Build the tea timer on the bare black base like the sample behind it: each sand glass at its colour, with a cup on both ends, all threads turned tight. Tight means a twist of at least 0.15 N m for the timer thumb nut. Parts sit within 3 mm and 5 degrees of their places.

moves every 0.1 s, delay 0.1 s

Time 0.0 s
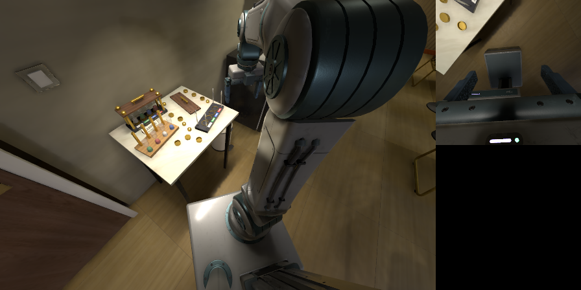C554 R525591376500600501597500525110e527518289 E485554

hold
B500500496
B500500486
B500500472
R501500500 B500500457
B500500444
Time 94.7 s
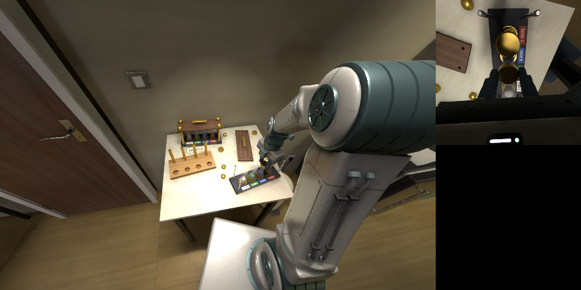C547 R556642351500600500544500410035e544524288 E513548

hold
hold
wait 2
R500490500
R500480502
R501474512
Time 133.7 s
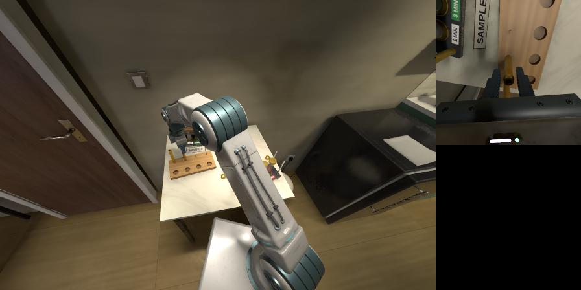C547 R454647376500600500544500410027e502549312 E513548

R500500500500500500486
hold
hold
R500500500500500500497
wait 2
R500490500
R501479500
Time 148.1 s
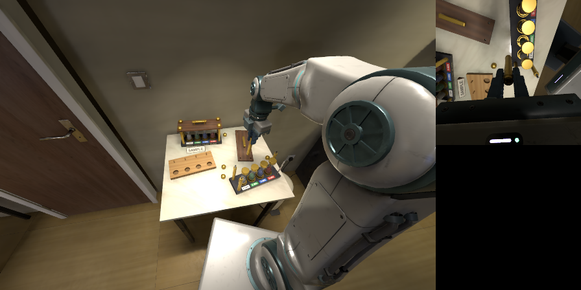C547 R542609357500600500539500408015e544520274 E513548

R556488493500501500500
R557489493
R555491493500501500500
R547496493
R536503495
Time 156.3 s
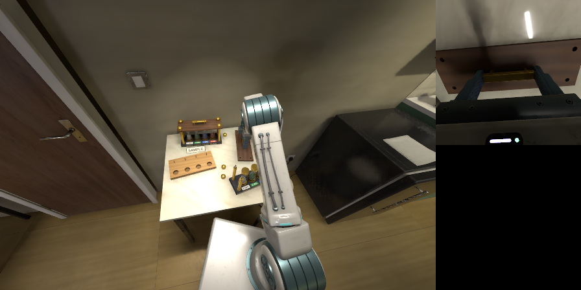C547 R541665408500600500499500400084e531560334 E513548

R501465500
R501456499
R501449496500497500500
R501448491500494500500
R502449484500488500500
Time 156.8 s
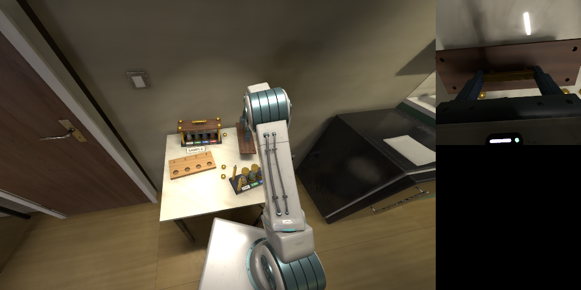C547 R541645407500600500502500400084e531552329 E513548

R503452477500482500500
R503460470500473501500
R504469465500466501500
R505478465500463500500
R504485466499463500500
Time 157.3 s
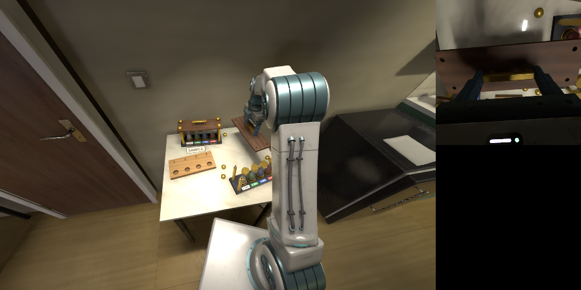C547 R543624391500600501550501414084e537534309 E513548

R503490468499463500500
R503492469499462500500
R504493468500462500500
R504493468500462500500
R504493467500463500500
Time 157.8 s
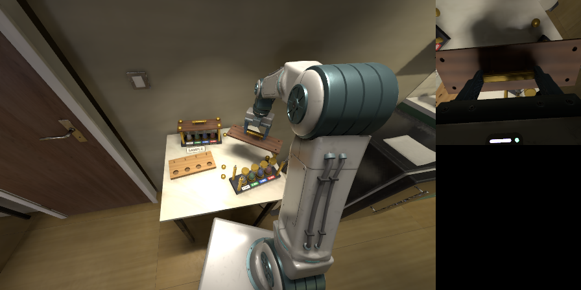C547 R545620375500600500594500465084e542526294 E513548

R504494466499462500500
R504497463499462500500
R504501463499464500500
R504508467500471500500
R503514474500479500500
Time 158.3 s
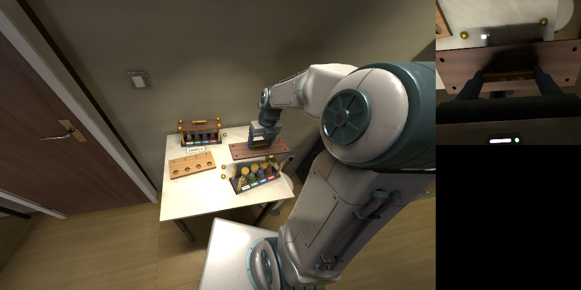C547 R547621357500600500596500527084e545521279 E513548

R502515485499489500500
R501511494
R500506499
hold
hold
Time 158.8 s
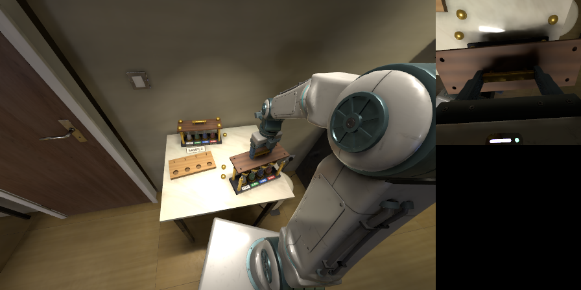C547 R548626353500600499593500536084e545521278 E513548

hold
hold
R501499498501500500500
R502500496
R502501495
R502502495
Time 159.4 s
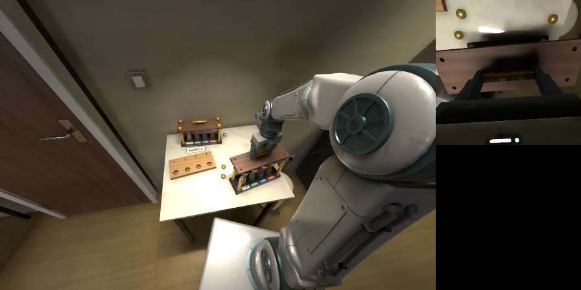C547 R548626352500600500593500536084e545521277 E513548

R502502495501500501500
R502501494
R502501495
R502502495
R502503496
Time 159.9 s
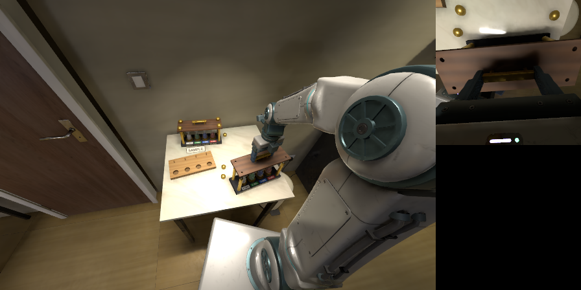C547 R549628349499600501593500536084e546520275 E513548

R501503498
R500503500
R500504500
R500504500
R500505500
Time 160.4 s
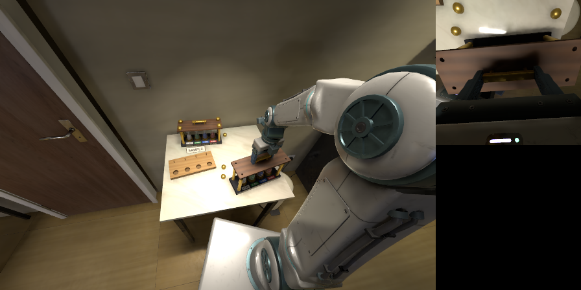C547 R550630348500600501593500536084e546520276 E513548

R500505500
R500506500
R500505500
R500505499
R500505500
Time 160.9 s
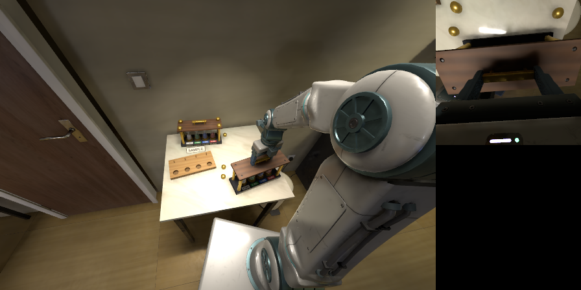C547 R549633348499600501593501537084e546521278 E513548

R500506500501500499500
R500504500
hold
hold
hold
R500500500500500500516
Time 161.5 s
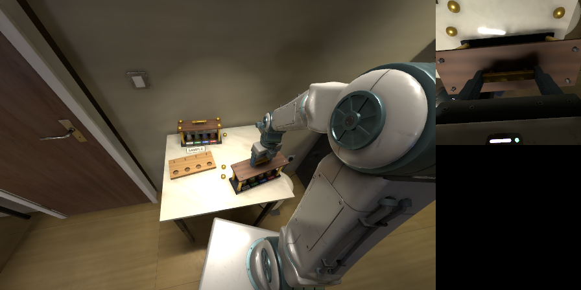C547 R550635348500600502593499537084e545521279 E513548

hold
hold
hold
R500495500
R500485500
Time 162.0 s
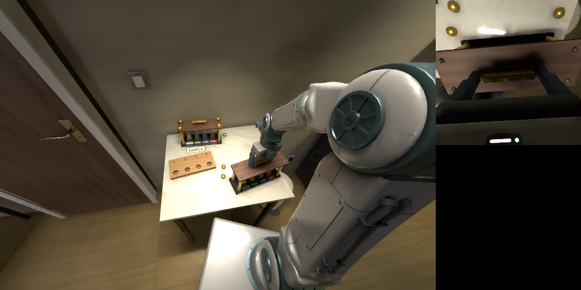C547 R550634348500600502593499537100e545521279 E513548

R496474502500498500500
R489465505500494500500
R477466510500489500500
R463473516499482500500
R454482520499476500500
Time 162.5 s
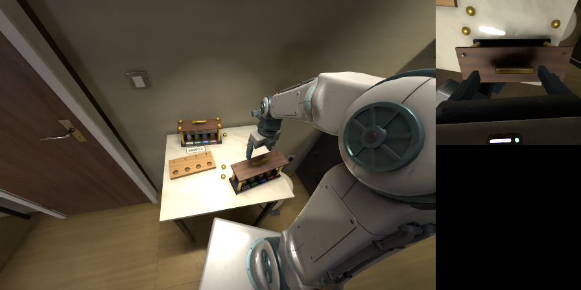C547 R541619352500600502586499550100e544520274 E513548

R450489522499472500500
R450498521500470501460
R451509521500469501460
R457522518500468500460
R466535515500468500470e486513534
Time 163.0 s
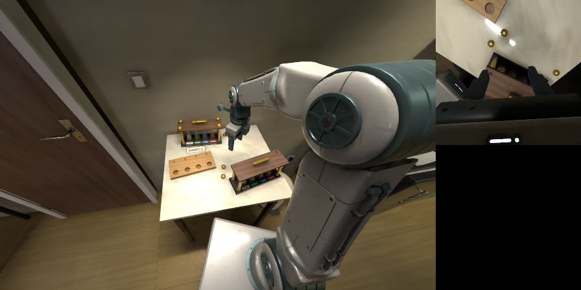C547 R516620363500600500548500588058e539523287 E513548

R476546510500470500500
R486552506500472500500
R494554503500476500500
R498555500500480500500
R500551500500487500500
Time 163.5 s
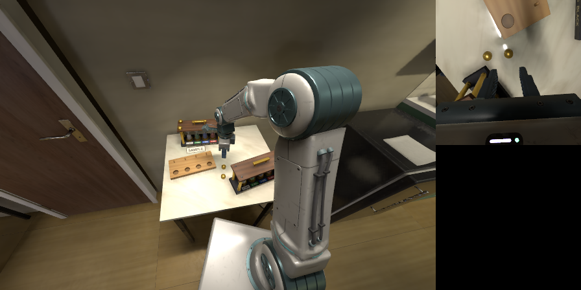C547 R508647366500600500503500600037e535532304 E513548

R500545499500494501500
R500535500
R500524499
R500514500
hold
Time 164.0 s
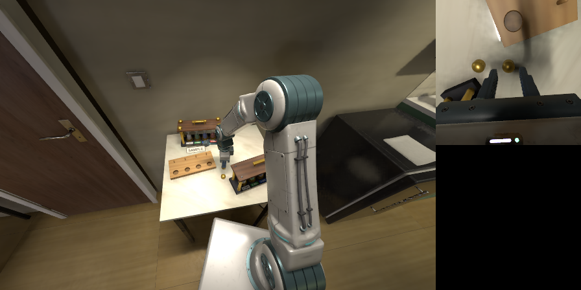C547 R508663366500600499498500600037e533538314 E513548

hold
hold
hold
R501506500
R501511500
R501516500
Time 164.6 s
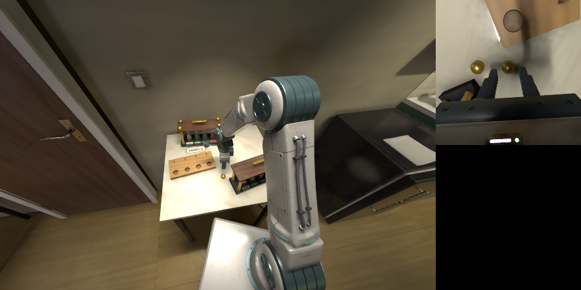C547 R509665366500600500498500600037e532539315 E513548

R501516500
R501512500
R500506500
R500502500
R500501500
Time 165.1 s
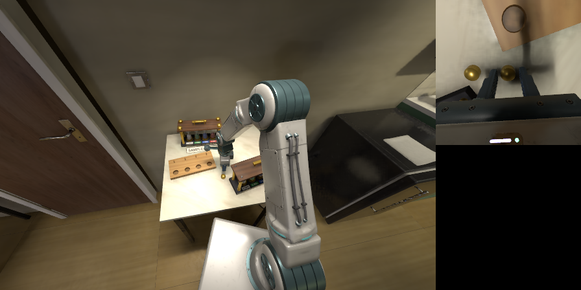C547 R509671366500600500498500600037e532542318 E513548

hold
R500500500500500500484
hold
hold
hold
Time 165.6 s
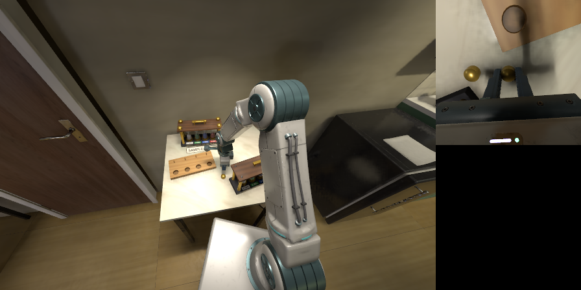C547 R509671366500600500498500600024e531542319 E513548

R500500500500500500497
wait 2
R500489500
R501477500
R501463499
R501455497500498500500
R503448495500489500500
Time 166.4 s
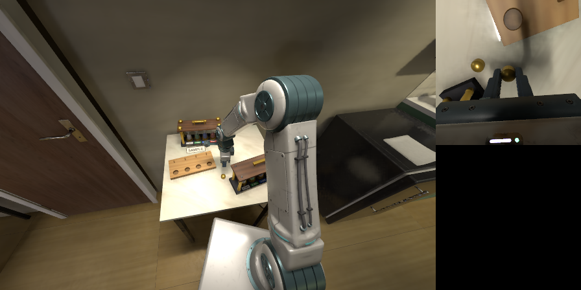C547 R509660366500600500498500600024e533538313 E513548

R506445491500479500500e512477463
R508447487500469500500
R510452481500462500500
R515459475500459500500
R518466469500460500500
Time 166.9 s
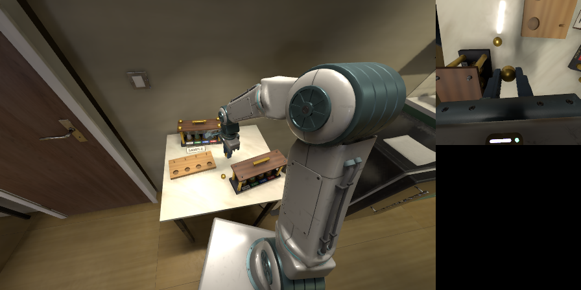C547 R514632357500600500445499583024e542524289 E513548

R518474468500466500500
R516483471499474499500
R511495480499484499500
R506504490499492500500
R503506497500497500500
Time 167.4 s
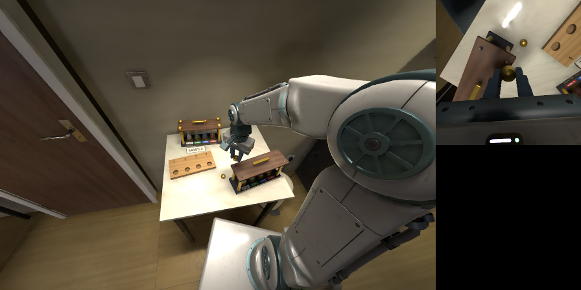C547 R520625345500600500416500555024e543520274 E513548

R501503499500499500500
R500500499
hold
hold
R500502500
R501504500
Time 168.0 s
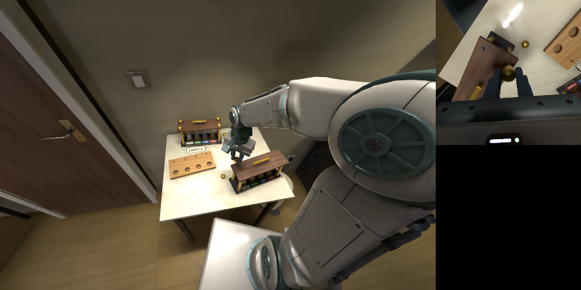C547 R521626345500600500416500554024e543520274 E513548

R501505500
R501505501
R500505500
R500505500
R500505500
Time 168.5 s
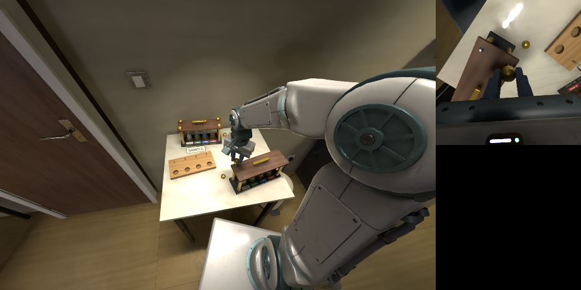C547 R521629345500600500416500554024e543520276 E513548

R500505500
R500506500
R500505500
R500505500
R500505500
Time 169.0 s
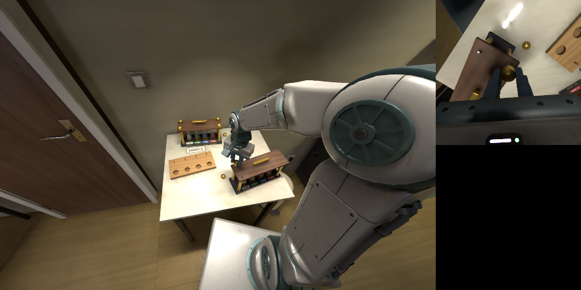C547 R521632345500600500416500554024e543521278 E513548

R500505500
R500505500
R501505500
R501505500
R500505500
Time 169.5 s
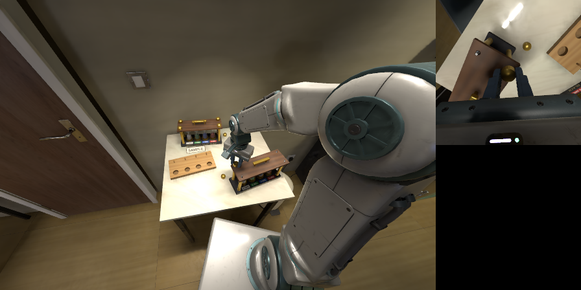C547 R521634345500600500416500554024e544521280 E513548

R500499500500500500506
hold
hold
hold
hold
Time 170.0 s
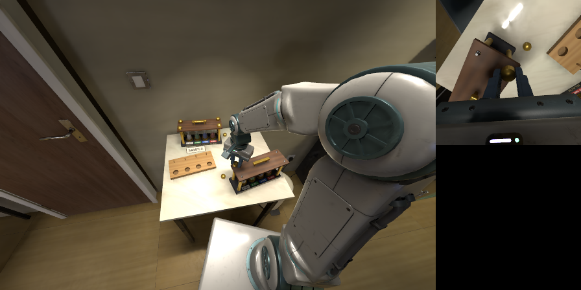C547 R521634345500600500416500554024e543521280 E513548

hold
R500500500
R500502500
R500504500
R500504500
R500504500
R500500500
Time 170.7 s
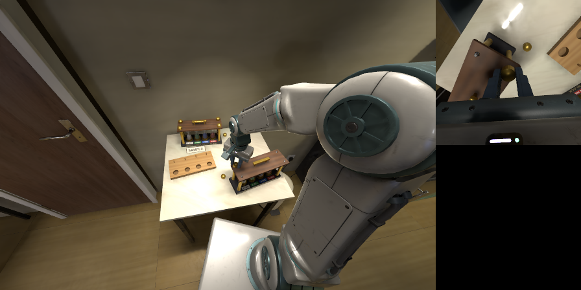C547 R521635345500600500416500554024e544521281 E513548

hold
hold
hold
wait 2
R501500500500504500504
R501500500500525500500
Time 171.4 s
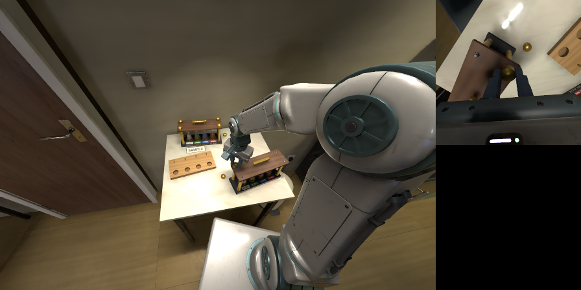C547 R521635345500600500416500554024e543521281 E513548

R501499500500547500500
R501499500500559500500
R501499501500562500500
R501499501500563499500
R501499501500563499500
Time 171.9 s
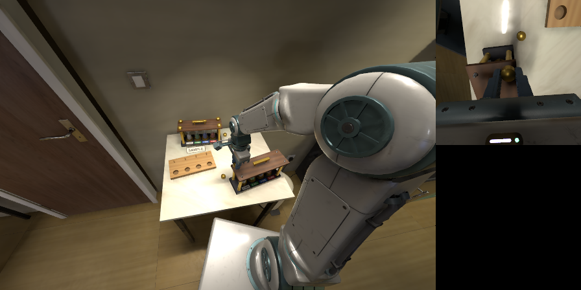C547 R521635345500600500488500599023e542521280 E513548

R501499501501563499500
R501499501501563499500
R501500501500562499500
R501500501500562499500
R501500501500563499500
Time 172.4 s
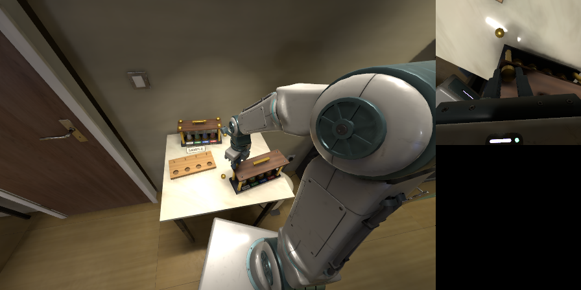C547 R521636345500600500578500563023e541521280 E513548

R501500501501563499500
R501500501501563499500
R501500501500562499500
R501500501500562499500
R502500501500563499500
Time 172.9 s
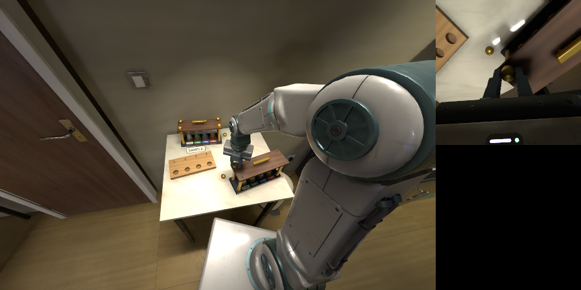C547 R521636345499600500586500448023e540521280 E513548

R502500501500563499500
R502500501500563499500
R502500501500562499500
R502500501500562499500
R502500501500563499500
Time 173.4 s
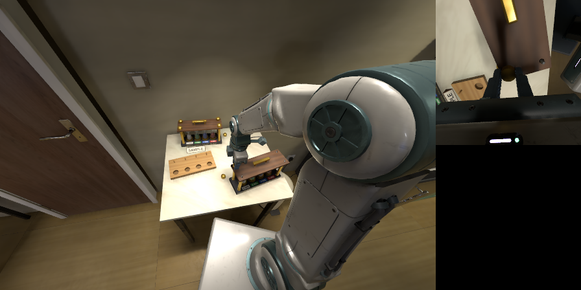C547 R521636345499600500492500400023e539521279 E513548

R502500501500559499500
R502500501500538499500
R502500500500511499510
R502500500500479499500
R502500500500455500500
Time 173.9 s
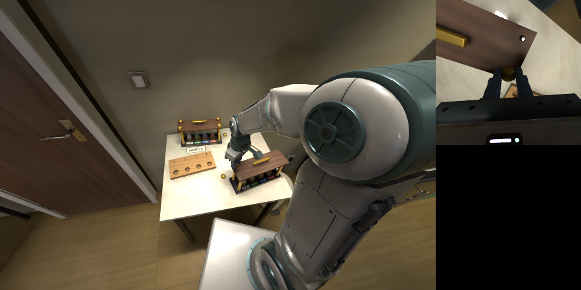C547 R521636345500600500435500424034e538521279 E513548

R500500500499443500500
R500500500499441500500
R500500500500441500500
R500500500500441500500
R500500500500441500500
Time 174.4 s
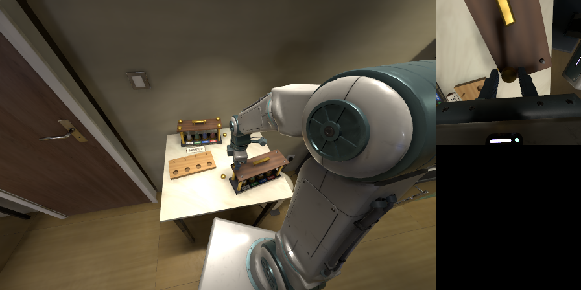C547 R521636345500600500519500402033e539521279 E513548

R500500500500441500500
R500500500500441501500
R500499500499441500500
R500500500499441500500
R500500500500441500500
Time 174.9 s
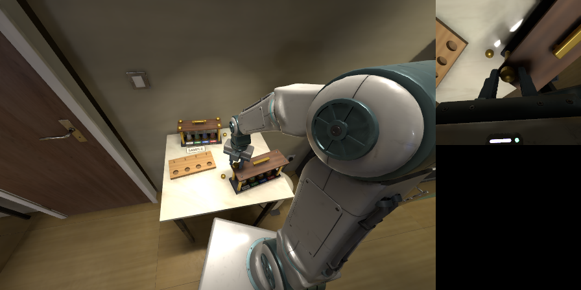C547 R521636345500600500595500467033e540521280 E513548

R500500500500442501500
R500500500500442500500
R500500500500441500500
R500500500500441500500
R500500500500441500500
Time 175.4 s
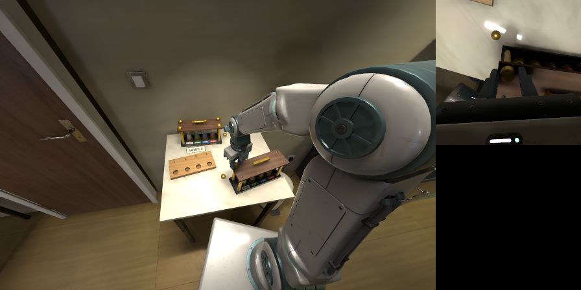C547 R521636345500600500568500573033e542521280 E513548

R500500500499441500500
R500500500499441500500
R500499500500441501500
R500500500500441501500
R501500500500441500500
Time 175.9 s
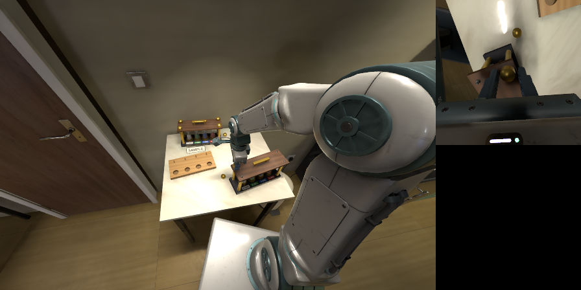C547 R521636345500600500470500595033e543522281 E513548

R500500500500441500500
R500499500500445500500
R500500500500464501500
R500500500
R500500500500498500500
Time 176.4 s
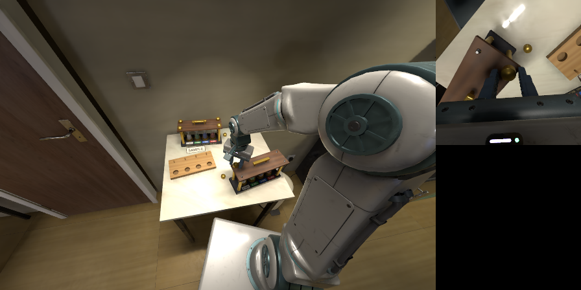C547 R521636345500600500409500541033e544522281 E513548

hold
hold
R501500500500525500485
R501500500500550500500
R500500499500562500500
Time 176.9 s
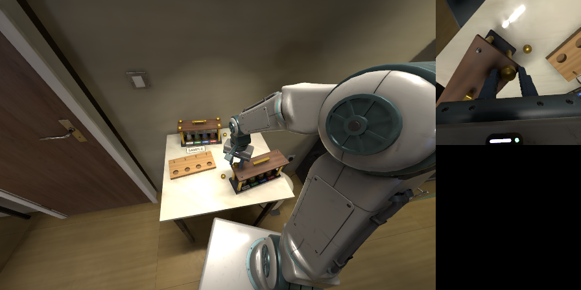C547 R521636345500600500420500560024e544522281 E513548

R500500499500563500500
R500500499500563499500
R500500500500563499493
R500500500500563500500
R499500501500563500500
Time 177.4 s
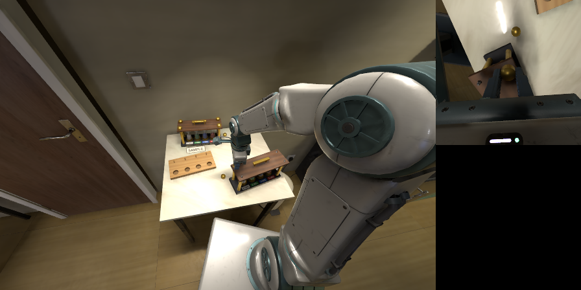C547 R521636345500600500519500598024e542521280 E513548

R500500501500563500500
R500500502501563500500
R500500502501563499500
R500500502501563499500
R501500502501563499500
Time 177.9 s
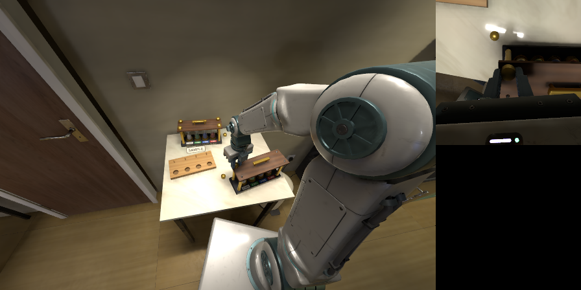C547 R521636345500600500597500525024e541521280 E513548

R501500503501563500500
R502500503501564500500
R502500502500564499500
R502500502500563499504
R503501502501563499500
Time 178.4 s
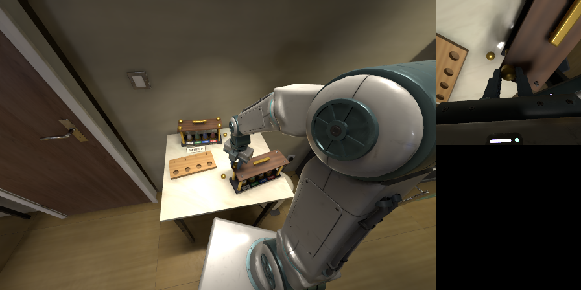C547 R521636345500600499572500431024e540521280 E513548

R503501502501563499500
R503501501500563499500
R503501501500563499500
R503501500500559499500
R503501500500538499500
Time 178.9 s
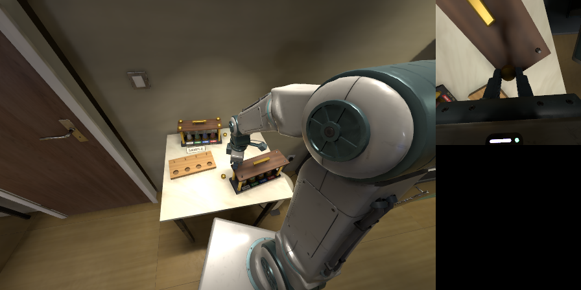C547 R521636345499600500460500409024e538521279 E513548

R503500500500512499510
R503500500500478499500
R503500500500452500500
R501501500500439500500
R500500500500437500500
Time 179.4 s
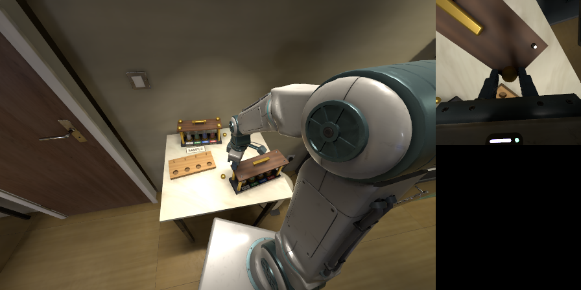C547 R521636345499600500480500402034e539521279 E513548

R500500500500437500500
R499500500500437500500
R500500500500437500500
R500500500499437500500
R501500500499437500500
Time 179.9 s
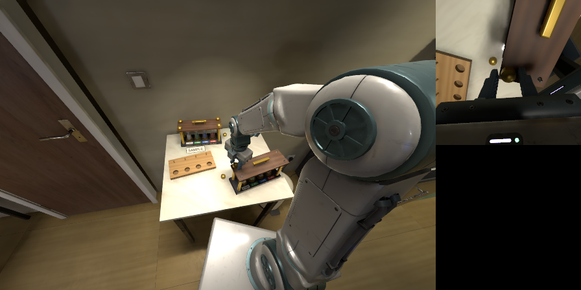C547 R521636345500600500580500439034e540521280 E513548

R500500500500437500500
R500500500500437501500
R500500499500437501500
R500500500500438500500
R500500500500438500500
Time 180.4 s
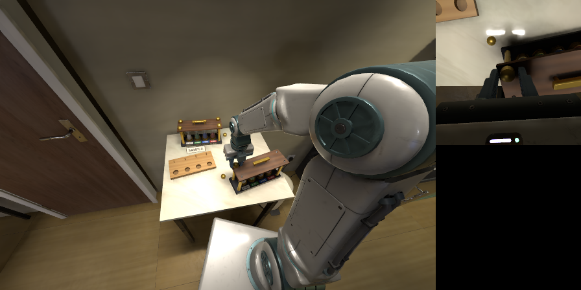C547 R521636345500600500589500545034e542521280 E513548

R500500500500437500500
R501500500500437500500
R500500500500437500500
R500500500500437500500
R500500500500437500500
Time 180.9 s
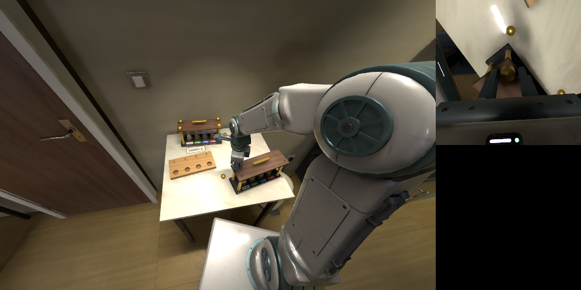C547 R521636345500600500498500600034e543522281 E513548

R501499500500437500500
R500499500500437500500e500500500
R500500500500441500500
R500500500500462500500
R500500500500485500500
